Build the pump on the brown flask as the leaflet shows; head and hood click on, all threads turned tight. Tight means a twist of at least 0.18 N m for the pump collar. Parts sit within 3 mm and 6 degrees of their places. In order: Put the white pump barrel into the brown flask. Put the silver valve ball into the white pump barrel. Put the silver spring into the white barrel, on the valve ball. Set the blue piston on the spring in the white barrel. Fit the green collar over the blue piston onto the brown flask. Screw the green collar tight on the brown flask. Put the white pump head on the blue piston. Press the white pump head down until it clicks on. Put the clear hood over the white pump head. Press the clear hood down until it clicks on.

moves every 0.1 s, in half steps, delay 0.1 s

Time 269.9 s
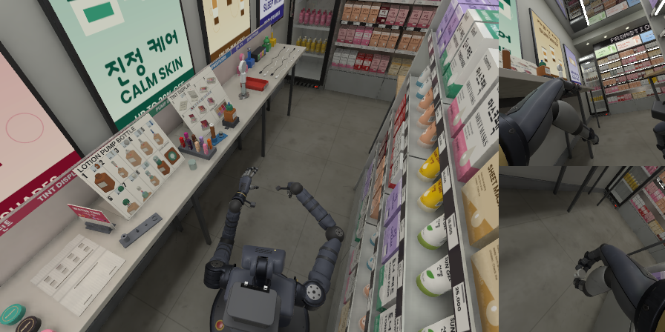C547 R556820484500600500507500600015t515532624i524562625m506562625r490542556l478542551e602795398 L502771478557541571505585447096t515512623i521394624m504394625r487393622l472396602e454849415

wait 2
R500500500
R500494500e500492500 L500494500e498494499
R500488500e500484500 L500486500e498486499
R500480500e500478500 L501480498e500480500
R502476501e500474500 L500476500e501476498
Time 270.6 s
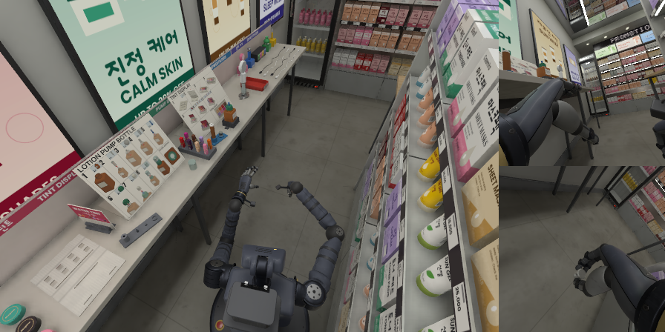C547 R555817484500600500507500600015t515532624i524562625m506562625r490542556l478542551e602793398 L502769478557541571505585447096t515512623i521394624m504394625r487393622l472396602e454847415

R502468501e500468500 L500468500e501468498
R500460500e500460500 L498460499e500462500
R498456499e500458500 L501456498e501458503
R500450500e497456501 L500450500e502452505
R501448498e497454501 L500448500e502450507
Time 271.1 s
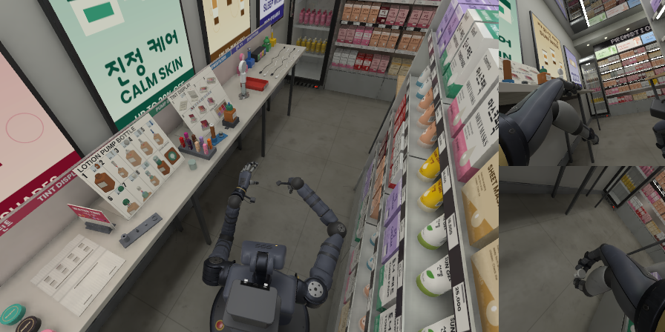C547 R556807484500600500507500600015t515532624i524562625m506562625r490542556l478542551e602783398 L502759478557541571505585447096t515512623i521394624m504394625r487393622l472396602e454838415

R500454500e500456500 L500454500e500456504
R500464500e500462500 L500464500e499464497
R500462500e500462500 L500462500e499462497
R498458499t501509498r500501500e500460500 L498458499e500458500
R500456500e500458500 L499456497e500458500
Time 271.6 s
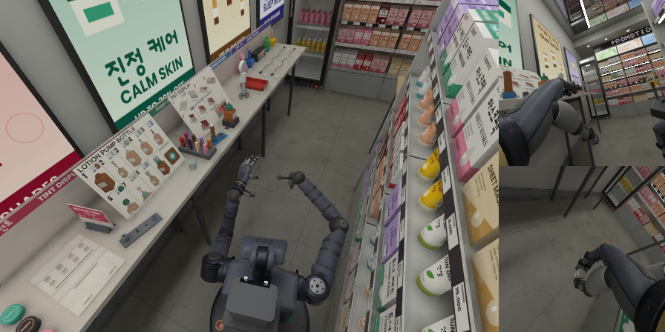C547 R556796484500600500507500600015t515532624i524562625m506562625r490542556l478542551e602772398 L502747478557541571505585447096t515512623i521394624m504394625r487393622l472396602e454826416

R500458500e500458500 L500458500e500458500
R500460500e500458500 L502460501e501460498
R500458500e500458500 L500458500e500458500
R500458500e500458500 L500460500e500460500
R501460498e500460500 L501460498e500460500
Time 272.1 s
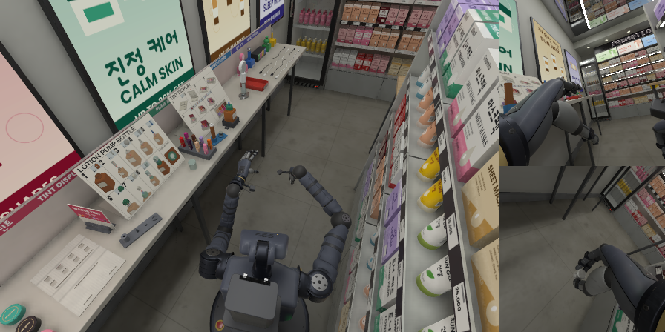C547 R556784484500600500507500600015t515531624i523561625m506561625r490543556l478542551e602761398 L502736478557541571505585447096t515512623i521394624m504394625r487393622l472396602e455815416

R500462500e500462500 L500462500e501462498
R500462500e500460500 L500460500e499460497
R498458499e500456500 L500456500e498458499
R500454500e500454500 L500454500e499454502
R500454500e500456500 L500456500e502456501
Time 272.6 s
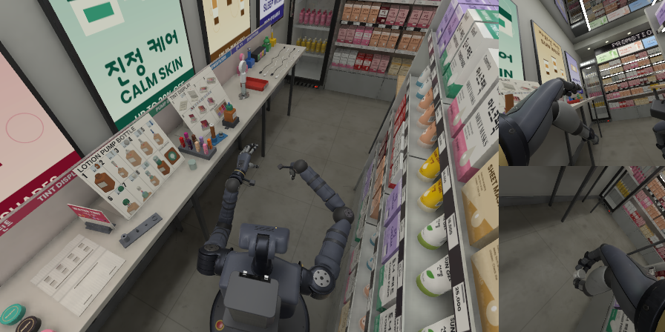C547 R555773484500600500507500600015t515531624i523561625m506561625r490543556l478542551e602750398 L502725478557541571505585447096t515512623i521394624m504394625r487393622l472396602e454804416

R500458500e500458500 L500458500e500458500
R500460500e500460500 L500460500e500460500
R500460500e500462500 L499460497e500460500
R500460500e500460500 L499460497e500460500
R501460498e500460500 L500460500e500460500
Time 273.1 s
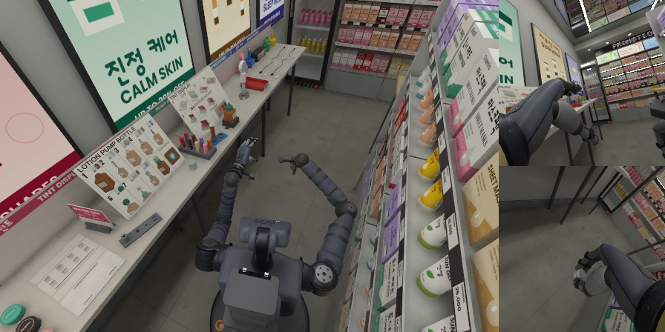C547 R556762484500600500507500600015t515531624i523561625m506561625r490543556l478542551e602738398 L502714478557541571505585447096t515512623i521394624m504394625r487393622l472396602e454793416

R501460498e500460500 L500460500e500460500
R500460500e500462500 L500460500e501460498
R500458500e500458500 L500458500e501458498
R500456500e500456500 L500458500e500458500
R500458500e500458500 L500460500e500460500
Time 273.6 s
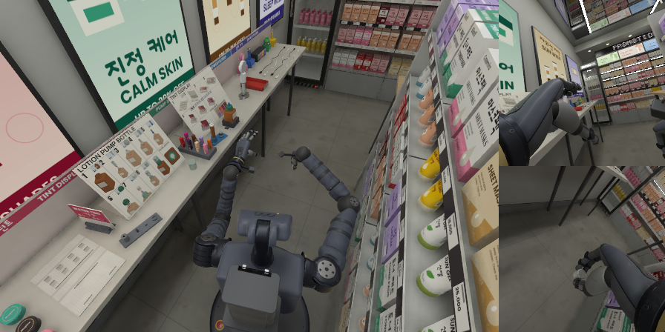C547 R556751484500600500507500600015t515531624i523561625m506561625r490543556l478542551e602728398 L502703478557541571505585447096t515512623i521394624m504394625r487393622l472396602e454782416

R500460500e500460500 L500460500e500460500
R498460499e500460500 L500458500e500458500
R498460499e500460500 L501458498e500458500
R500458500e500458500 L501456498e500458500
R500456500e500456500 L500458500e500458500
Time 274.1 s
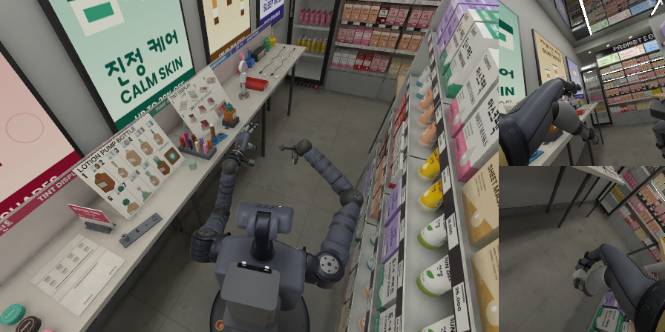C547 R556740484500600500507500600015t515531624i523561625m506561625r490543556l478542551e602717398 L502692477557541571505585447096t515512623i521394624m504394625r487393622l472396602e454771416

R500456500e500458500 L500458500e500458500
R500458500e500460500 L500458500e500458500
R500458500e500458500 L500458500e500458500
R500460500e500458500 L500460500e500460500
R500460500e500460500 L498460499e500460500
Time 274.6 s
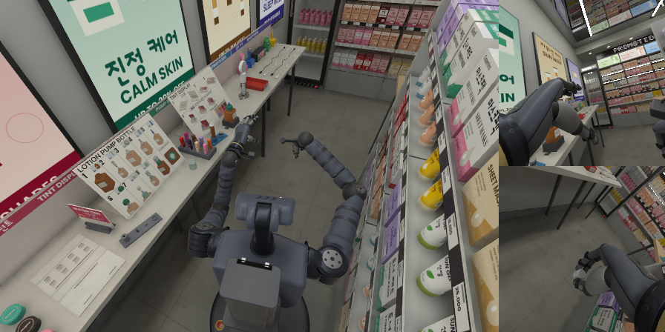C547 R556729484500600500507500600015t515531624i523561625m506561625r490543556l478542551e602705398 L502681478557541571505585447096t515512623i521394624m504394625r487393622l472396602e454759416

R501462498e500462500 L498462499e499462497
R501468498e503464499 L500468500e498466493
R500476500e503470499 L500476500e498474493
R500484500e500480500 L500482500e499482497
R500490500 L500488500e500490500
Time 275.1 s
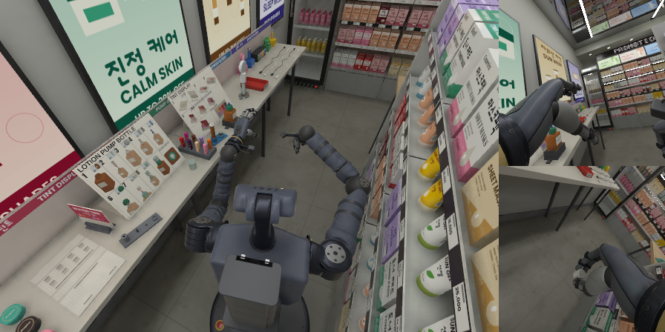C547 R556720484500600500507500600015t515531624i523561625m506561625r490543556l478542551e602695398 L501672478557541571505585447096t515512623i521394624m504394625r487393622l472396602e454750415

hold
R500496500
hold
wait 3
R500494500 L500494500
R500486500e500488500 L500486500e500488500
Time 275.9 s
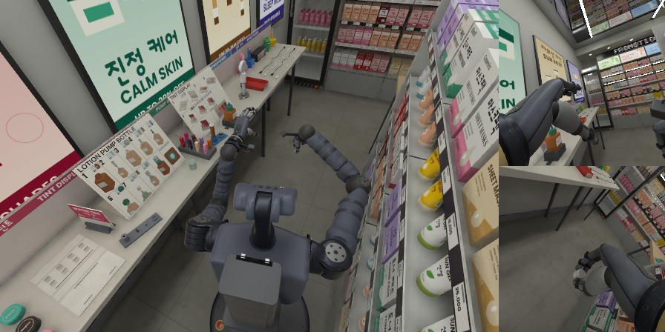C547 R556720484500600500507500600015t515531624i523561625m506561625r490543556l478542551e602694398 L502671478557541571505585447096t515512623i521394624m504394625r487393622l472396602e454749415

R500476500e500476500 L500478500e499478497
R501470498e500468500 L501470498e499470497
R501464498e500464500 L499464497e498464499
R500456500e500458500 L500456500e499458502
R500450500e497454501 L500450500e502452505
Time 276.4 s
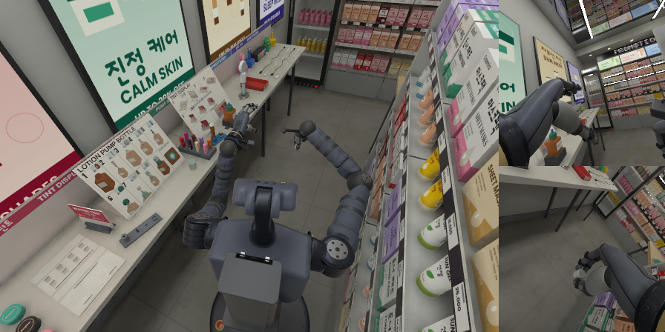C547 R556713484500600500507500600015t515531624i523561625m506561625r490543556l478542551e602688398 L502665478557541571505585447096t515512623i521394624m504394625r487393622l472396602e454742415

R500448500e497454501 L500448500e502450505
R500452500e497454501 L500450500e501452503
R498454499e500454500 L500454500e500454500
R498452499e500454500 L501454498e499454502
R500456500e500456500 L499458497e500458500
